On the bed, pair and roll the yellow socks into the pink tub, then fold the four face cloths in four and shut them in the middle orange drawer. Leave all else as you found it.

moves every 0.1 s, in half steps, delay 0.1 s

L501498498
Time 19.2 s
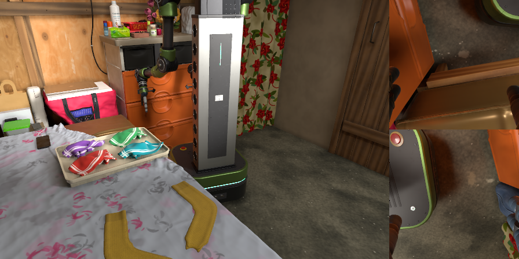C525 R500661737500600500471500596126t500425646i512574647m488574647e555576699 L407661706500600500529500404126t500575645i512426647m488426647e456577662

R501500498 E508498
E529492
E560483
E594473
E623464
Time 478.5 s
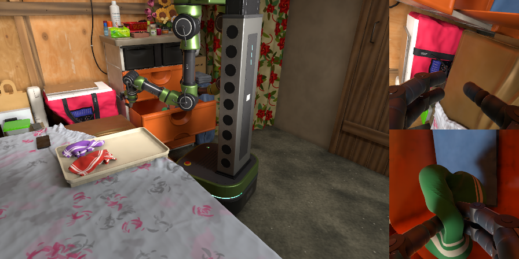C525 R450679722445575462564567538005t500486643i512508646m488508646e547614694 L387633653448552568544585469021t500520645i512482647m488482647e488614601

R508546497492502496500
R511532498495500496500
R514522500498500494500
R521520503502500492500
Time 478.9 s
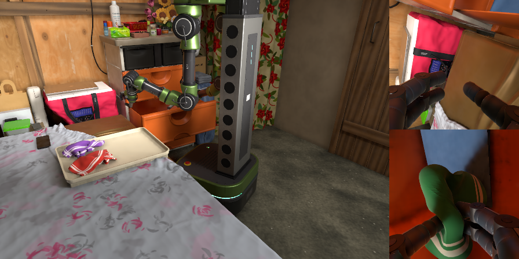C525 R451686722447575460566566536005t500486643i512508646m488508646e545614697 L387633653448551568544585470021t500520645i512482647m488482647e488614601

R529520504504500488500
R534522508504498485500
R537522509503498483500
R527516508
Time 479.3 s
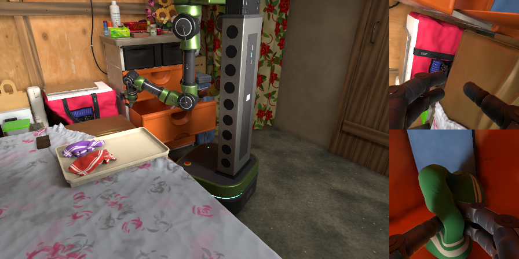C525 R456690723453579461570560538005t500486643i512508646m488508646e546614696 L387633653448551568544585470021t500520645i512482647m488482647e488614601

hold
hold
R503500501
hold
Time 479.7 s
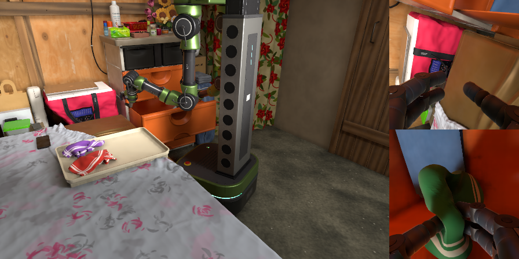C525 R458691724455581461572558538005t500486643i512508646m488508646e546614696 L387633653448551568544585470021t500520645i512482647m488482647e488614601

hold
R513506506501500494500
R527514511502500489500
R535518517506498484500
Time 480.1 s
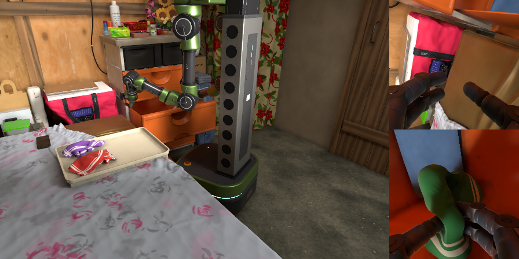C525 R460692725457582462573556539005t500486643i512508646m488508646e546614696 L387633653448551568544585470021t500520645i512482647m488482647e488614601

R539520519508498483500
R539516522508498483500
R540516524509498482500
R540514524509498482500
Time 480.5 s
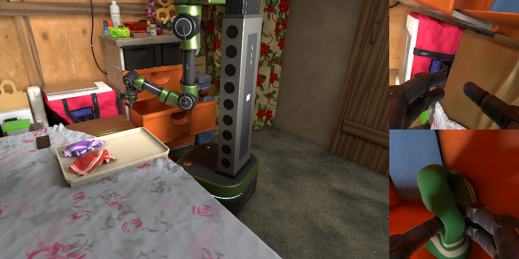C525 R466695728465587465577548542004t500487642i512508646m488508646e546614695 L387633653448551568544585470021t500520645i512482647m488482647e488614601

R541514526511498483500
R543514524511498483500
R541514526511498483500
R540514524509498482500
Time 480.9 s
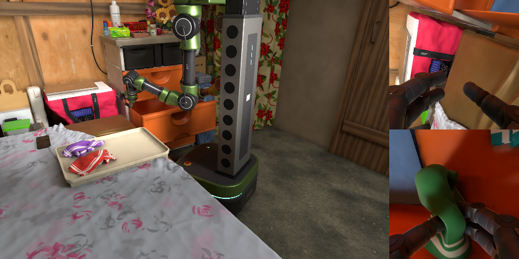C525 R473698733474592470581538545004t500487642i512509646m488508646e547614695 L387633653448551568544585470021t500520645i512482647m488482647e488614601

R540514524511498481500
R540514524513496480500
R540516524513496480500
R540516524513496480500
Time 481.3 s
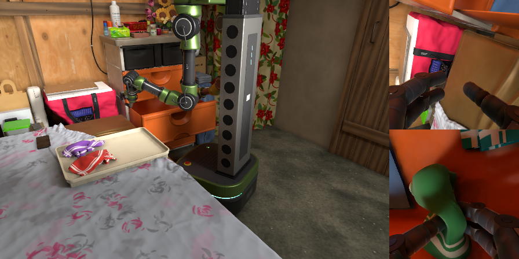C525 R479700737484596476583526549004t500487642i512509646m488508646e547614695 L387633653448551568544585470021t500520645i512482647m488482647e488614601

R540516524513498480500
R540516524513498480500
R540518524513498480500
R539518522513498480500
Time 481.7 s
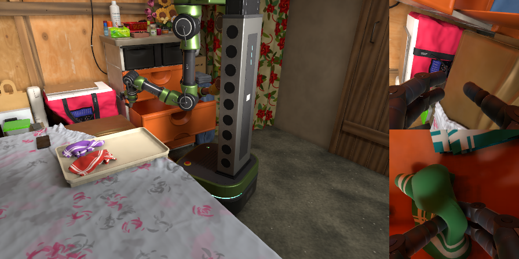C525 R486703741495598483585513552004t500488642i512509646m488509646e547614695 L387633653448551568544585470021t500520645i512482647m488482647e488614601

R539520522513496477500
R539520522513496477500
R537520523514496478500
R536520522513498480500
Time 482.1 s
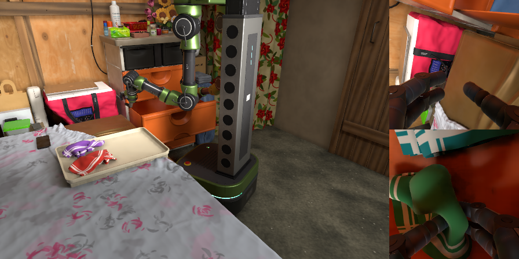C525 R492707745507599490584499554004t500488642i512509646m488509646e547614695 L387633653448552568544585469021t500520645i512482647m488482647e488614601

R532520519512498482500
R527516516511498483500
R522514512508498487500
hold
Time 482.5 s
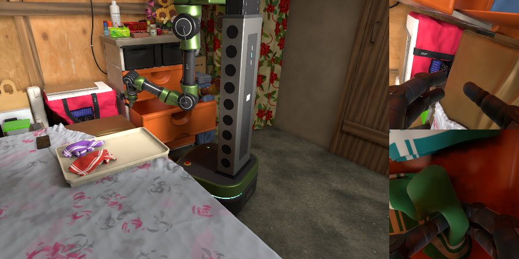C525 R497710748516599496583488554004t500488641i512509646m488509647e546614696 L387633653448551568544585469021t500520645i512482647m488482647e488614601

R508504504
hold
hold
hold
hold
